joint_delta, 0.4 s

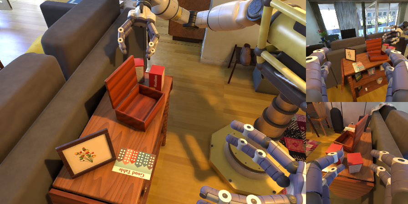R joints 31 58 -1 111 -76 77 -130, 702 -418 156, 40 76 -52, 91 -40 12, 100, tips 29 -63 234, 29 62 234, -29 62 234, -29 -62 234. L joints 20 38 13 132 -95 60 -111, 667 307 269, 64 -76 -7, -76 -63 -13, 202, tips 29 117 235, 29 -117 234, -29 -117 234, -29 117 234. Torso joints 335. Camera 918 483 759, -22 -64 -73, -95 32 0

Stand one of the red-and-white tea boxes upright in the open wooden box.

R501484476513474481511489t500505500i500495500m500495500r500505500 L500500501501500500500500
